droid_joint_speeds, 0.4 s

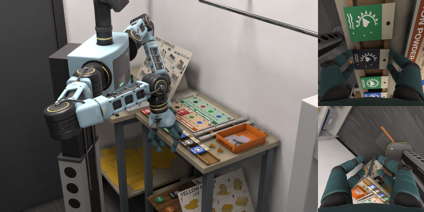R joints 92 88 -81 137 90 -90 -131, 365 -298 288, 17 0 -98, -98 0 -17, 30, tips 19 -23 131, 19 23 131, -19 23 131, -19 -23 131. L joints 47 100 -109 132 -137 43 91, 187 372 11, 0 0 -100, 77 64 0, 76, tips 19 45 131, 19 -47 131, -19 -46 131, -19 47 131. Torso joints 833. Base. Camera 636 -1456 1018, -22 87 -44, 97 24 -2

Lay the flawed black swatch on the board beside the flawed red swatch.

[0.00, 0.00, 0.00, 0.00, 0.00, 0.00, 0.00, 0.73, 0.000, 0.000, 0.000, 0.000, 0.000, 0.000, 0.000, 0.000, 0.000, 0.000, 0.000, 0.000, 0.02, 0.19, 0.11, 0.14, 0.17, 0.06, -0.18, 0.46, 0.000, -0.017, 0.000, 0.000, 0.030, 0.000, 0.000, 0.027, 0.000, 0.000, -0.029, -0.001, 0.000, 0.000, 0.000, 0.000]
